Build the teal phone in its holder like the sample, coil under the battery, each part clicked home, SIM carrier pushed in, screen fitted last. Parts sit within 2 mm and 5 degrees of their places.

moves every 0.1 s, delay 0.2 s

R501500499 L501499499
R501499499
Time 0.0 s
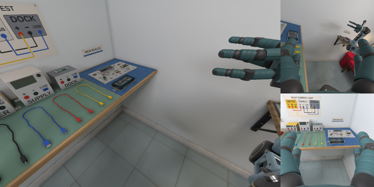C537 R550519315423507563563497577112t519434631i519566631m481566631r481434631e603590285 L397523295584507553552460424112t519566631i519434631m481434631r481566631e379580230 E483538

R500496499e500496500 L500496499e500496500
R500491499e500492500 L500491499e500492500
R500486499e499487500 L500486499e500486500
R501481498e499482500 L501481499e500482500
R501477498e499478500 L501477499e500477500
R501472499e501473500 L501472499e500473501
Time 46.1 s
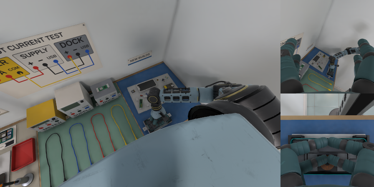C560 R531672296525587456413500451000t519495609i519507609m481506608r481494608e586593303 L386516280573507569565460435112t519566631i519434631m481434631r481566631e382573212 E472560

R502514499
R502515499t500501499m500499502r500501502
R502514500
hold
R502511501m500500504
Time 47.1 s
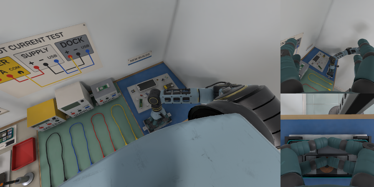C559 R531673296523588459412500452000t519494609i519507609m481506604r481494604e586593304 L386516280573507569565460435112t519566631i519434631m481434631r481566631e382573214 E472560

R499481504
R499485502
R500492501
Ri500499499r500501499
Rt500500499m500498499
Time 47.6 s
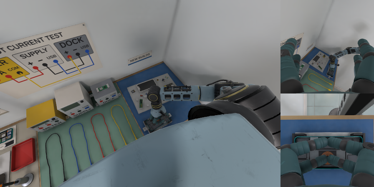C560 R531667297524587457412500452000t519494608i519507609m481507608r481493608e587592304 L386516279572507569565460435112t519566631i519434631m481434631r481566631e382573212 E472560

Rr500502499
Rr500502500
Rt500501500
hold
Ri500498499
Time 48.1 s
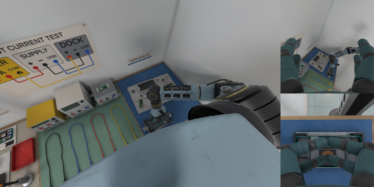C560 R530667297524587456412500452000t519494608i519507608m481507608r481494608e587592304 L386516280573507569565460435112t519566631i519434631m481434631r481566631e382573212 E472560

R501500499
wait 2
R504495507503505499500i500499499r500501499
R507489516506510497500t500495500i500504500m500504500r500496500
R512486530510519495500t500486501i500513501m500513501r500486501
R516486543514526493500t500482501i500518501m500518501r500481501
R521489556518534492500t500484501
R525491565520540492500t500491500
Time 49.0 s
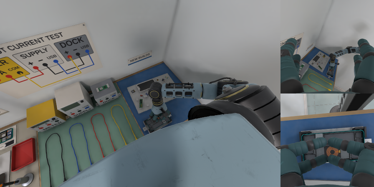C560 R532664302523588459408505461005t519489609i519511609m481510609r481490609e589589305 L386516280573507569565460435112t519566631i519434631m481434631r481566631e382573212 E472560

R527495570521544493500t500497500r500496500
R527498572521546494500i500501500
R527501572520547495500
R527504572519547497500
R527508571518547499500
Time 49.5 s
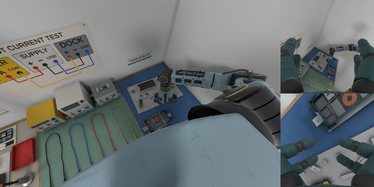C560 R541661328513596474404519520034t519475610i519525610m481525610r481475610e595580306 L386516280573507569565460435112t519566631i519434631m481434631r481566631e382573212 E472560

R526513569517546501500
R523517561515541502500
R519520550512534502500
R514520535509524502500
R509519521506516502500
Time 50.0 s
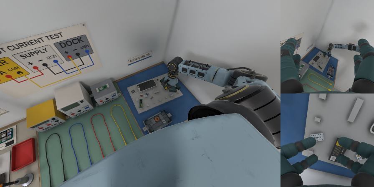C560 R551665359503600492439509579034t519475610i519525610m481525610r481475610e594581307 L386516279572507569565460435112t519566631i519434631m481434631r481566631e381573212 E472560

R504513510504508501500
hold
R500503500
hold
hold
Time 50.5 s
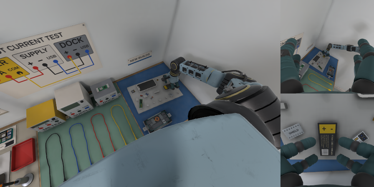C560 R555671369500600499459501591034t519475610i519525610m481525610r481475610e589585308 L386516279572507569565460435112t519566631i519434631m481434631r481566631e382573212 E472560

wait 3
R500499499
hold
hold
R500503499
R501507499
R501510499
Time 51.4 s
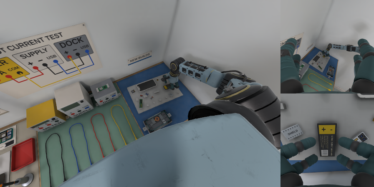C560 R555672369500600500459500591034t519475610i519525610m481525610r481475610e589585308 L386516279573507569565460435112t519566631i519434631m481434631r481566631e382573212 E472560

R501510499
R500509499
R500508499
hold
hold
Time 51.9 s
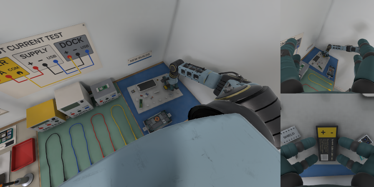C560 R555676369500600500459500591034t519475610i519525610m481525610r481475610e587587308 L386516279573507569565460435112t519566631i519434631m481434631r481566631e382573212 E472560

hold
R501500499
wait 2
Rt500504499i500496499m500495499r500504499
hold
Rt500504500i500496500r500504500
Rt500505500i500495500m500495500r500505500
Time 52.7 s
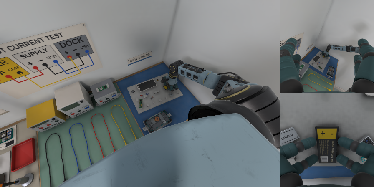C560 R555677369500600500459500591031t519476609i519524609m481524609r481476609e587588308 L386516279573507569565460435112t519566631i519434631m481434631r481566631e382573212 E472560

Rt500505500i500495500m500495500r500505500
Rt500505500i500495500m500495500r500505500
Rt500501499i500498499m500499499r500502499
Rt500503497i500495496m500495496r500505496
Rt500505495i500491494m500492494r500508494
